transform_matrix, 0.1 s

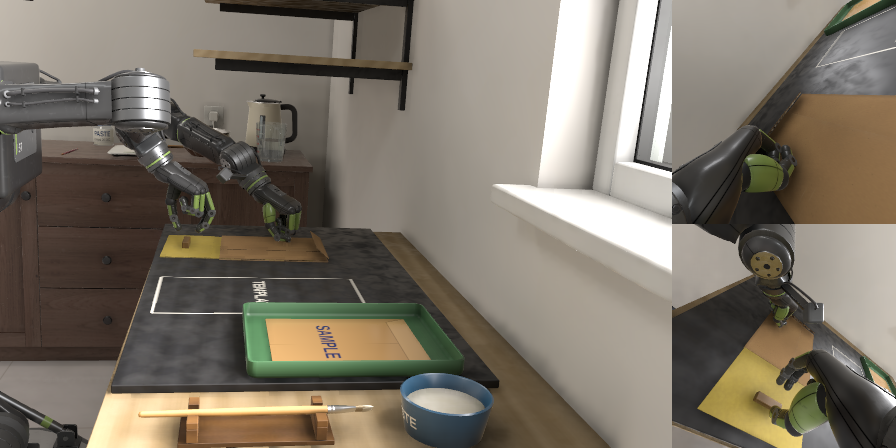R 417 0 61, 1 0 -100, 100 -8 1, 29, tips 15 25 124, 24 69 125, 7 69 125, -10 40 66, -21 39 59. L 624 57 7, 12 -8 -99, -86 49 -15, 0, tips 35 -66 101, 20 -42 63, 5 -40 64, -10 -38 59, -22 -37 55. Base. Camera 473 -1478 413, 17 96 -22, 99 -16 6
right matrix: 0.082 0.997 0.007 0.417 0.997 -0.082 -0.002 0.000 -0.001 0.007 -1.000 0.061; gripper: 0.029; thumb: 0.015 0.025 0.124; index: 0.024 0.069 0.125; middle: 0.007 0.069 0.125; ring: -0.010 0.040 0.066; little: -0.021 0.039 0.059
left matrix: -0.495 -0.860 0.123 0.624 -0.869 0.489 -0.078 0.057 0.007 -0.145 -0.989 0.007; gripper: 0.000; thumb: 0.035 -0.066 0.101; index: 0.020 -0.042 0.063; middle: 0.005 -0.040 0.064; ring: -0.010 -0.038 0.059; little: -0.022 -0.037 0.055
base: 0.000 0.000 0.000

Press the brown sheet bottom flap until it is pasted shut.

right matrix: 0.015 1.000 0.005 0.447 1.000 -0.015 0.006 -0.021 0.006 0.005 -1.000 0.078; thumb: 0.015 0.024 0.124; middle: 0.007 0.070 0.125
left matrix: -0.493 -0.861 0.123 0.624 -0.870 0.489 -0.067 0.058 -0.002 -0.140 -0.990 -0.002; thumb: 0.034 -0.063 0.104; index: 0.020 -0.041 0.063; little: -0.021 -0.037 0.055
base: 0.000 0.000 -0.001
